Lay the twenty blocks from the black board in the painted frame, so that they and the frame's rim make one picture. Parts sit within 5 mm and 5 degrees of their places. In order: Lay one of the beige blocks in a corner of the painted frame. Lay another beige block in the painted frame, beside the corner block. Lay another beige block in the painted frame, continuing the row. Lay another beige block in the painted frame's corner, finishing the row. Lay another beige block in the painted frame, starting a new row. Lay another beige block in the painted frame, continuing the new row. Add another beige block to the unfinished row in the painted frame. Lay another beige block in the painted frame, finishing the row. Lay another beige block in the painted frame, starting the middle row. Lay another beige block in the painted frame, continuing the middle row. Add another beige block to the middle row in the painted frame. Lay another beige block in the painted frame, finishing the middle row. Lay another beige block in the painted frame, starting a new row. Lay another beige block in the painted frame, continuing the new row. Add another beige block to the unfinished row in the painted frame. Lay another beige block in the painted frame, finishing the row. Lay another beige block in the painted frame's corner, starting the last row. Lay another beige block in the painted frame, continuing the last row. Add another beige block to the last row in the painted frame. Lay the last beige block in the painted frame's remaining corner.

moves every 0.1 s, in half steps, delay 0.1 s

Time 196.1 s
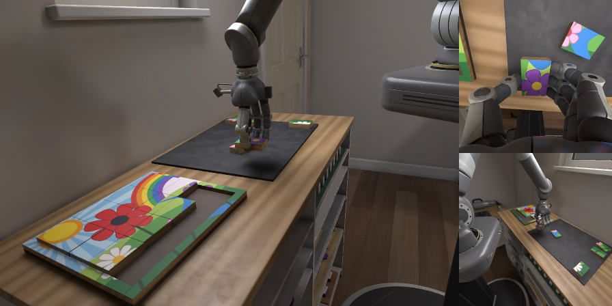C522 R508575466501600503535497594048t500462675i530534678m500534678r470534678e564435427

R449500418500430500500e495508476
R449500418499430502500
R450500416499430502500
R451498419499430502500
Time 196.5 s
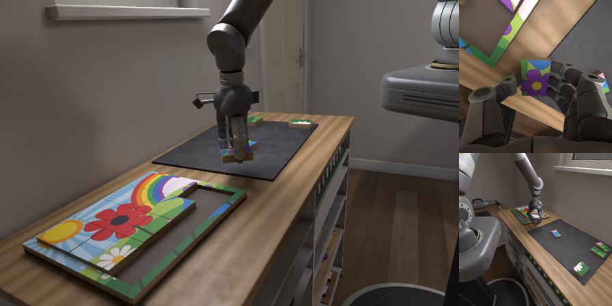C522 R496575447499600503480497598048t500462675i530534678m500534678r470534678e563436423

R449500418499428502500
R451506419500430500500
R453510423500434500500
R460514433499444502500
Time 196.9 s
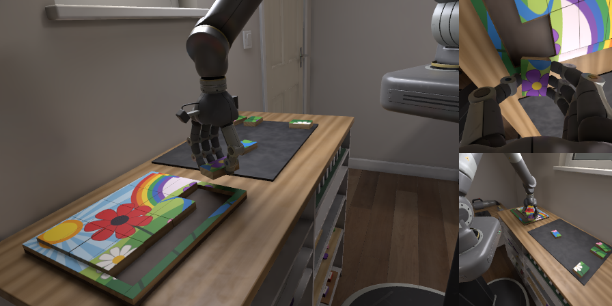C522 R485576429498600502432497573048t500462675i530534678m500534678r470534678e560440420

R470514450499458502500
R483514473499476502500
R493510490499490502500
R500506497
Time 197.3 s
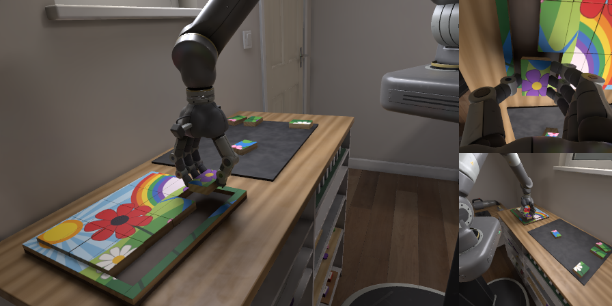C522 R479579419497600501414497552048t500462675i530534678m500534678r470534678e556445419

R500502500
hold
R500500503500500500500
hold
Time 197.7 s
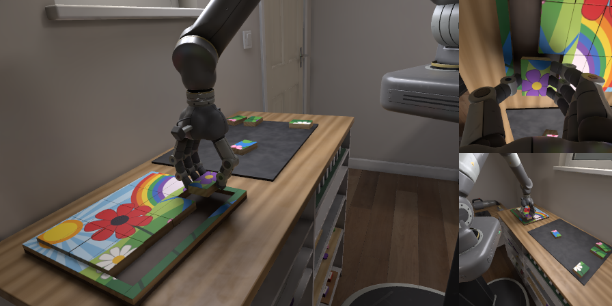C522 R479580419497600501414497551048t500462675i530534678m500534678r470534678e556446419

hold
R500506500
R502514501
R502520501
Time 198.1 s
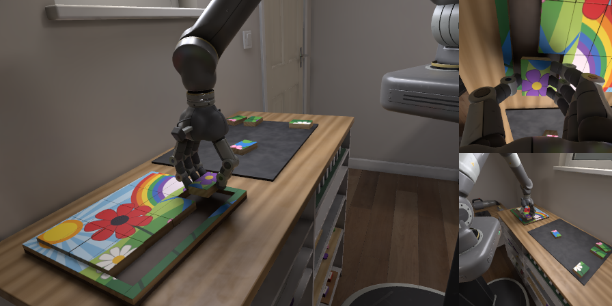C522 R479581419497600501414497551048t500462675i530534678m500534678r470534678e555446419

R500522500
R498514496
R498504493
R498500493
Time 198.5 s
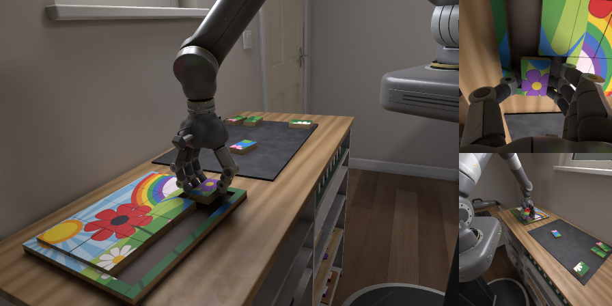C522 R479585419497600501414497551048t500462675i530534678m500534678r470534678e554448419

R500502497
R500510500
R500518500
R500518500
